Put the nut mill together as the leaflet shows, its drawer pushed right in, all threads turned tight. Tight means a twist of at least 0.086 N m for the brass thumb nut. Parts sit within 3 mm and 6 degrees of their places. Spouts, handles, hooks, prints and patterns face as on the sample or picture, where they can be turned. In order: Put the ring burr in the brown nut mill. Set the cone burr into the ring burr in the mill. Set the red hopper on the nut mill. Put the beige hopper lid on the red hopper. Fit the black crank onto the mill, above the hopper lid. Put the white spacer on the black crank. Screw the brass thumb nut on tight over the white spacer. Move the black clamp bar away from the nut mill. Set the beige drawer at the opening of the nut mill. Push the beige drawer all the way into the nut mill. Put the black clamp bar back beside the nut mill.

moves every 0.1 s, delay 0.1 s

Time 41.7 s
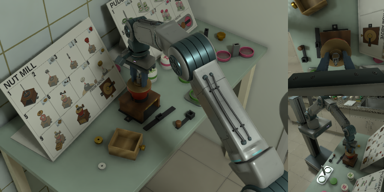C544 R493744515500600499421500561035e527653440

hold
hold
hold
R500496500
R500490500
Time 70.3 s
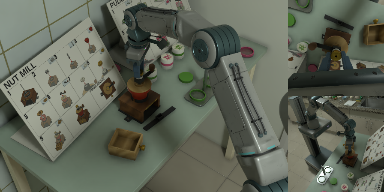C544 R493732515500600500448500414029e540649444

R500501500500558500500
R500501500500559500500
R500501500500559500500
R500501500500559500500
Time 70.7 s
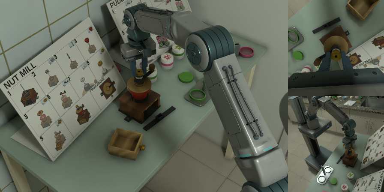C544 R493732515500600500402500478029e536649442

R500501500500559500500
R500501500500559500500
R500501500500558500500
R500501500500558500500
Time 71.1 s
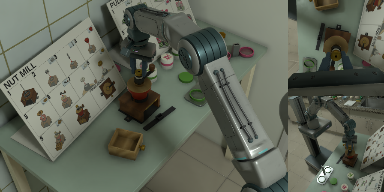C544 R493732515500600500417500556029e531649439

R500501500500559500500
R500500500500559500500
R500500500500559500500
R500500500500559500500
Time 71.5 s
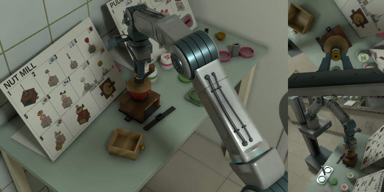C544 R493732515500600500483500599029e526650437

R500500500500559500500
R500500500500559500500
R500500500500557500500
R500500500500552500500
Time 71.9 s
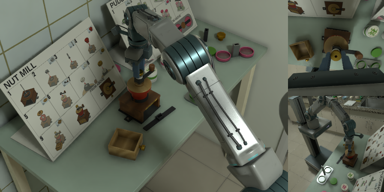C544 R493732515500600500552500585029e523651435

R500500500500543500500
R500500500500526500500
hold
R500500500500502500500
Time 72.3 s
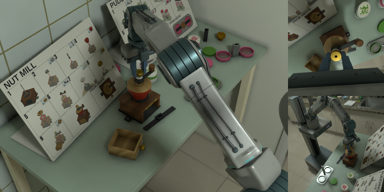C544 R493732515500600500587500550029e519653433

hold
hold
R500500500500500500510
R500500500500500500507
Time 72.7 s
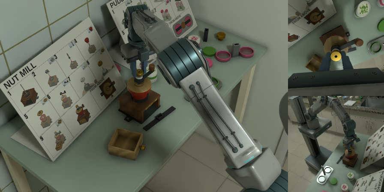C544 R493732515500600500587500549029e519653433

hold
hold
R501500500500490500500
R501500500500472500500
R500499500500456500500
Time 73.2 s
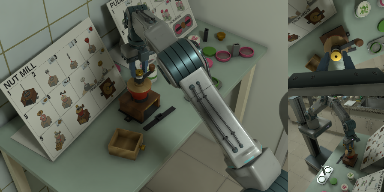C544 R493733515500600500582500557036e520652434

R500499500500446500500
R500500500500442500500
R500500500500440500500
R501500500500440500500
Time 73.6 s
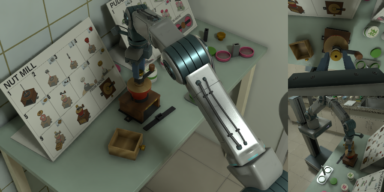C544 R493732515500600500532500595036e523651435

R500500500500440500500
R500500500500440500500
R500500500500441500500
R500500500500441500500
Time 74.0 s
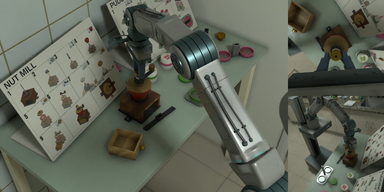C544 R493733515500600500452500588036e528650437

R500500500500440500500
R500499500500440500500
R500499500499440500500
R500500500499440500500e515501509
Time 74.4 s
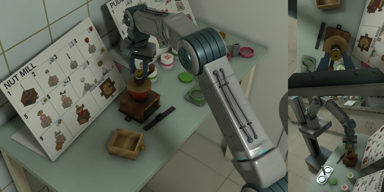C544 R493732515500600500403500524036e533649440

R500501500500441500500
R501500500500441500500
R500499499500440500500
R500500500500440500500
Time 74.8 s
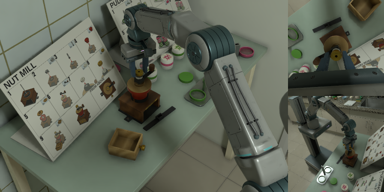C544 R493732515500600500416500446036e538649443

R500501500500440500500
R500500500500441500500
R500500500500441500500
R500500500500440500500
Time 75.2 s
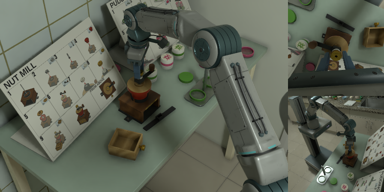C544 R493732515500600500483500401036e542650446

R500500500500440500500
R501500500500440500500
R501500500500440500500
R500500500500440500500
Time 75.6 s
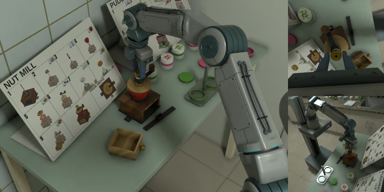C544 R493732515500600500561500421036e546651449

R500500500500441500500
R500500500500441500500
R500500500500440500500e512509509
R500500500500444500500
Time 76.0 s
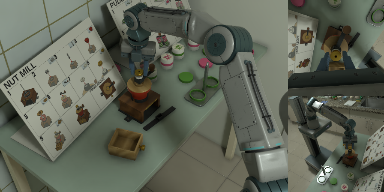C544 R493732515500600499600500491036e550653451

R500500500500451500500
R500500500500465500500
R500500499500482500500
R500500500
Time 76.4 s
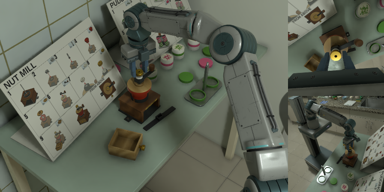C544 R493732515500600500584500555036e554656454

hold
R500500500500500500464
hold
hold
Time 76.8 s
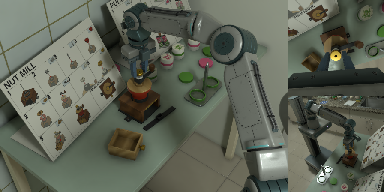C544 R493732515500600500581500559028e554656454

hold
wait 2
R500500500500518500500
R500500500500538500500
R500500500500552500500
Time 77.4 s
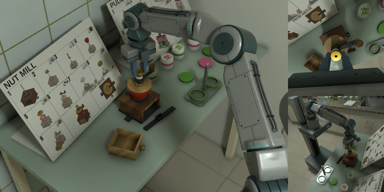C544 R493732515500600500589500546028e554656454

R500500500500556500500
R500500500500559500500
R500500500500560500500
R500500500500560500500
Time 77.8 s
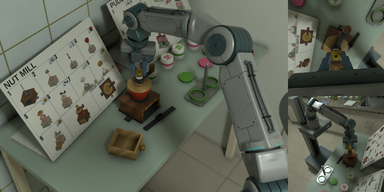C544 R493732515500600499592500461028e549653450

R500500500500560500500
R500500500500560500500
R500500500500559500500
R500500500500559500500
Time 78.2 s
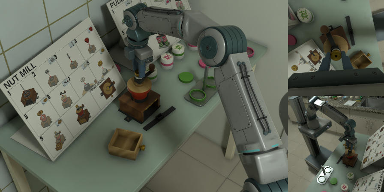C544 R493732515500600499543499410028e546651448

R500500500500560500500
R500500500500560500500e492497495
R500501500500560500500
R500500500500560500500
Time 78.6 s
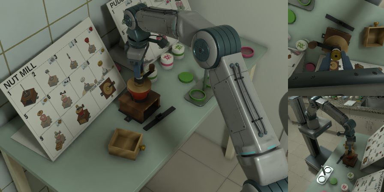C544 R493732515500600499463499407028e541650445

R500500500500560500500
R501500500500559500500
R501500500500559500500
R501500500500560499500
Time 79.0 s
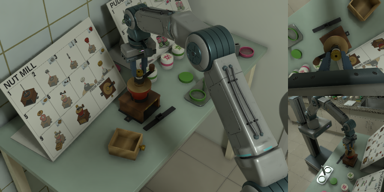C544 R493732515500600499407499464028e537649443

R500500500500560499500
R500500500500560500500
R500500500500559499500
R500500500500560499500
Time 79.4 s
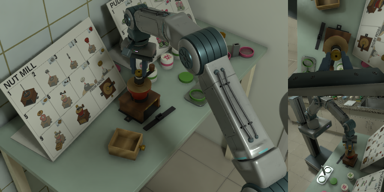C544 R493733515500600500410500544028e532649440

R500500500500560500500
R500500500500560500500
R500500500500559500500
R500500500500559500500
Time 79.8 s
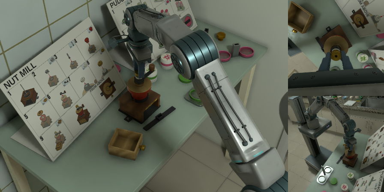C544 R493733515500600500472500596028e527650437

R500500500500560500500
R500500500500560500500
R500500500500559500500
R500500500500553500500
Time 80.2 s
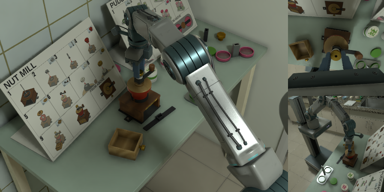C544 R493733515500600500559500580028e521651434

R500500500500544500500
R500500500500526500500
R500500500500511500500
hold
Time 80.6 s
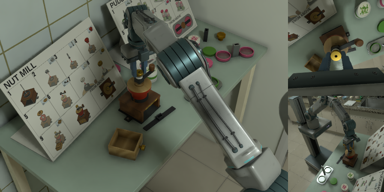C544 R493733515500600500586500550028e519653433

hold
R500500500500499500510
R500500500500499500507
R501500500500497500500
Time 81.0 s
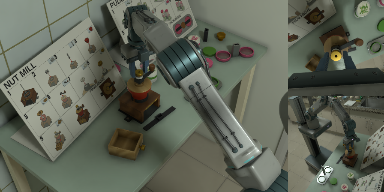C544 R493733515500600500587500550037e519653433

R501500500500482500500
R500500500500464500500
R500500501500450500500
R500500500499443500500
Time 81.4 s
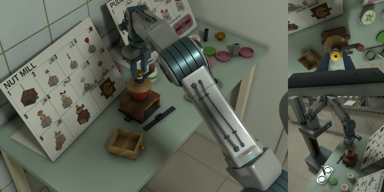C544 R493733515500600500566500575035e520652433

R500500500499441500500
R500500500500440500500
R500500500500440500500
R500500500500440500500
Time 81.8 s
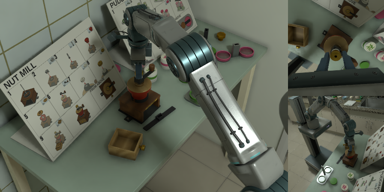C544 R493733515501600500481500598035e526650436

R500500500500441500500
R500500500500441500500
R500500499499440500500e516499509
R500500500499440500500
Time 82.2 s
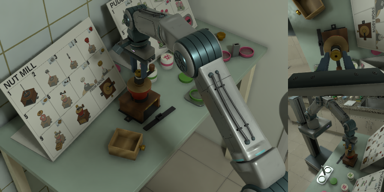C544 R493733515500600500421500561035e529649438

R501500500500440500500
R500499500500441500500
R499499499500440500500
R500500501500440500500
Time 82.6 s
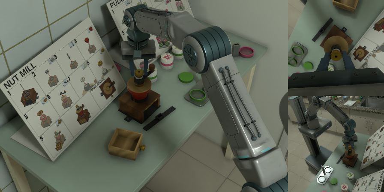C544 R493733515500600500401500484035e535649441

R501501500500440500500
R500500500499441500500
R500500500499441500500
R500500500500440500500
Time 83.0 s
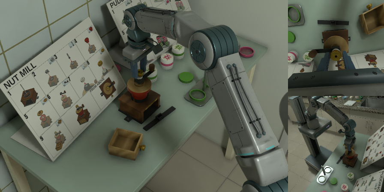C544 R493733515500600499454499411035e541650445

R500500499500440500500
R500500499500440500500
R500500501500441500500
R501500500500440500500
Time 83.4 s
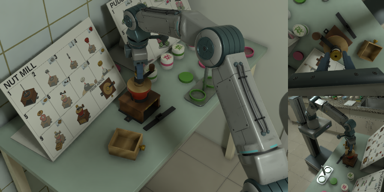C544 R493733515500600499524499403035e544651447

R500500500500440500500
R500500500500440500500
R500500500500441500500
R500500500500441500500
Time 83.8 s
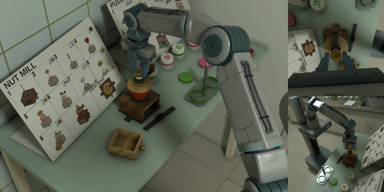C544 R493733515500600500592500461035e549653450

R500500500500440500500
R500500500499441500500e512509509
R500500500499447500500
R500500500500457500500
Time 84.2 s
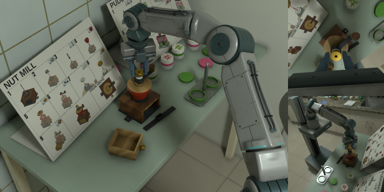C544 R493733515500600499595500531035e552655453

R500500500500474501500
R500500500500489500500
R501500500500498500500
R499500499500500500465
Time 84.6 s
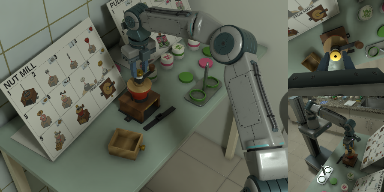C544 R493733515500600499580500559035e554657454

hold
hold
hold
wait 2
R500500500500518500500
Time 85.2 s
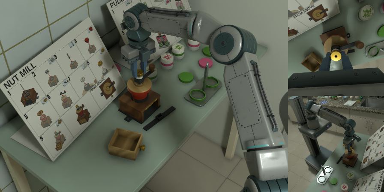C544 R493733515500600499581501559028e554657454

R500500500500537500500
R500500500500552500500
R500500500500557500500
R500500500500559500500
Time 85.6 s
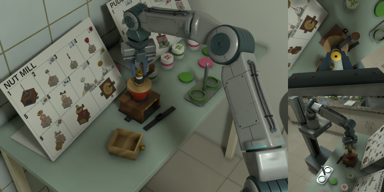C544 R493733515500600499599500511028e552655453

R500500500500560500500
R500500500500560500500
R500500500500560500500
R500500500500559500500
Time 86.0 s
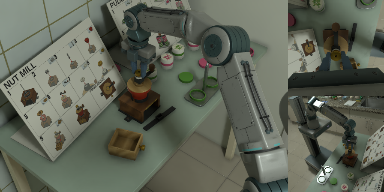C544 R493733515500600499576500435028e548652450

R500500500500559500500
R500500500500560500500e491497494
R500500500500560500500
R500500500500560500500
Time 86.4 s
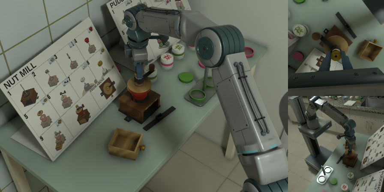C544 R493733515499600499493499400028e543650446

R500500500500560499500
R500500500500560500500
R500500500500559500500
R500500500500559500500
